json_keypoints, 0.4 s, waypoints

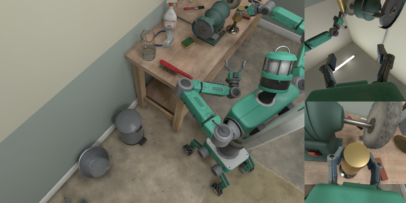R 710 -504 1068, 82 18 -54, 23 -97 3, 57. L 370 -147 1058, 72 -59 37, 64 77 0, 102. Base. Camera -116 793 2176, 41 -25 -88, -54 -84 -2
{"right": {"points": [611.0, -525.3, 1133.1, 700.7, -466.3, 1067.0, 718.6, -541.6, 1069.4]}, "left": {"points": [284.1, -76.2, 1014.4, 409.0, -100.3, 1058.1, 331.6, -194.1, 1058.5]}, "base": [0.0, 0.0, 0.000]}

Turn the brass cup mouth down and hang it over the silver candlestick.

{"right": {"points": [615.9, -527.0, 1077.4, 704.3, -471.7, 1009.0, 720.0, -537.6, 1009.6]}, "left": {"points": [284.2, -76.3, 1014.4, 409.1, -100.4, 1058.1, 331.7, -194.2, 1058.5]}}
